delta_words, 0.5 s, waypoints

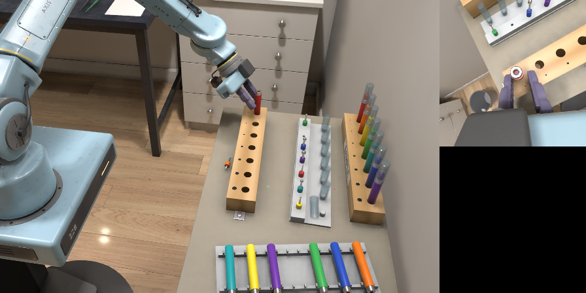R 93 608 857, 62 71 -34, -48 -1 -88, 23. Camera 684, 0 67 74, 100 -1 0

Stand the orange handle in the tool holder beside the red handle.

R left 38 up 66 near 5 tipaway 5 cw 3 tipleft 2
